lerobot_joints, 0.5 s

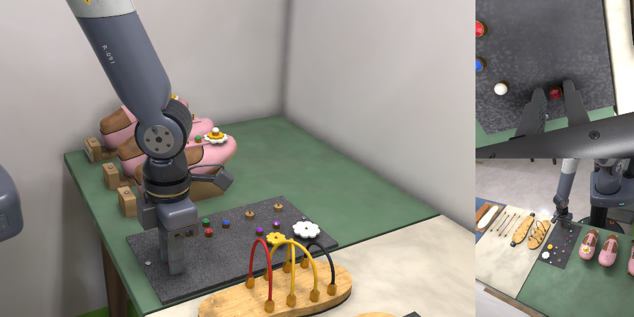R joints 48 49 107 0 23 -32, 307 -272 21, 1 -1 -100, -27 -96 1, 24. Torso joints 549. Camera -65 -781 508, 64 63 -44, 71 -70 2
{"j1.pos": 47.8, "j2.pos": 49.3, "j3.pos": 106.9, "j4.pos": 0.1, "j5.pos": 23.1, "j6.pos": -32.2, "grip.pos": 22, "t1.pos": 548.9}

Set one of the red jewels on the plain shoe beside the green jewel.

{"j1.pos": 47.8, "j2.pos": 48.9, "j3.pos": 106.9, "j4.pos": 0.1, "j5.pos": 23.6, "j6.pos": -32.2, "grip.pos": 0, "t1.pos": 548.9}
